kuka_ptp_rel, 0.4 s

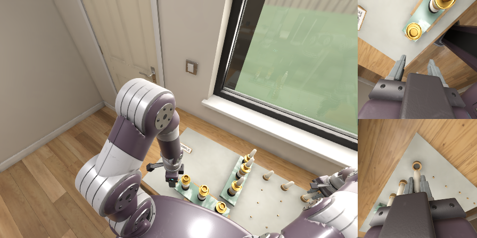R joints 44 74 -6 73 0 39 16, 433 -543 105, 1 0 -100, -86 -50 0, 18. L joints -17 4 33 137 -4 6 -54, 251 130 219, -1 1 -100, -96 -26 0, 60. Torso joints 802. Base. Camera 18 22 897, 64 22 -74, 32 -95 0

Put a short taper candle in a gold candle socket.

R: PTP_REL {A1 -4.40, A2 -17.72, A3 6.68, A4 24.22, A5 -0.56, A6 -13.14, A7 4.40}
R: GRIP(0.7)
L: PTP_REL {A1 -0.22, A2 0.04, A3 -0.02, A4 -0.16, A5 -0.16, A6 0.18, A7 0.38}
